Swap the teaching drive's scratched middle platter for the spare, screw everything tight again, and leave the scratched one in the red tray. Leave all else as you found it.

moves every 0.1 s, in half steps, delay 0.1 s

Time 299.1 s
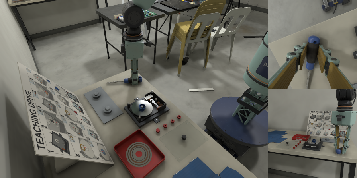C543 R499637422500600500507500400032e577465433

hold
R497468508500494496500
R497432516501486490500
R498398526504474478500
R496390530506464468500
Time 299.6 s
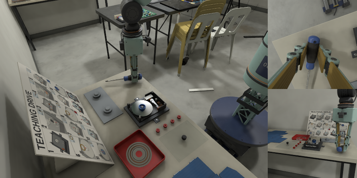C543 R499628424504600501515500401032e579461434

R498396524511458463500
R501412514515456463500
R500432502519456465500
R496444494521456465500
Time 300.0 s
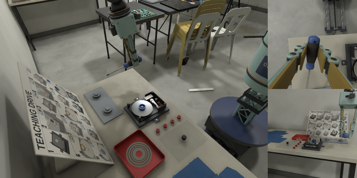C543 R498607429526596512544499410032e576466431

R493454483524456468500
R489460479528456470500
R486462471530454472500
R485466463532454474500
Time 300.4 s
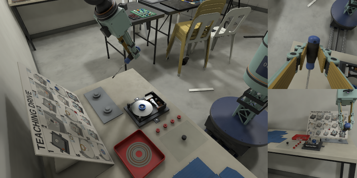C543 R497597425538585536570500428032e571482417

R485468453534454476500
R486470447536454481500
R490472439537454483500
R495472433537454485500
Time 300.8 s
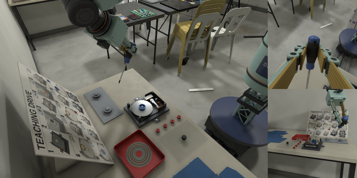C543 R493590416534569564589500454032e571495397

R497476426539454489500
R504480418539454491500
R513482411538454495500
R521484407538454497500
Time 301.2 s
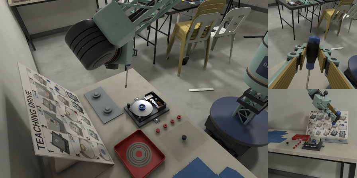C543 R493585400514547587599500484032e579500375

R531486402538454501500
R539490399536454503500
R550492395534456504500
R555500400532460506500
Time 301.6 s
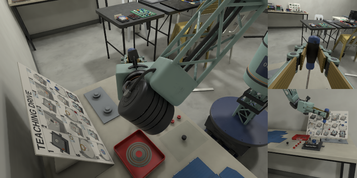C543 R500583380482521596598501519032e595496355

R543516427524472506500
R525526460514484503500
R509522489506496500500
hold
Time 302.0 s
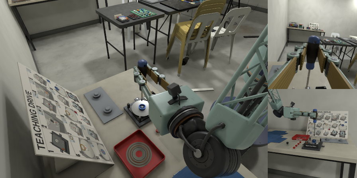C543 R508586366462505592592500538032e602499345

hold
hold
R500518498
R498534498
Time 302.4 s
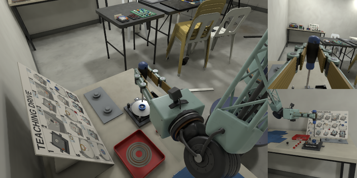C543 R508587366463505593593500537032e601500345

R498534498
R500522500
R500514500
R500512500
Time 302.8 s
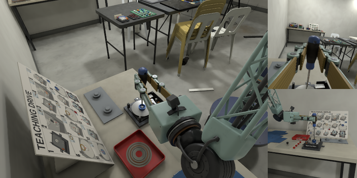C543 R508593366463505593593500537032e600505344

hold
hold
hold
R500504500498500500505
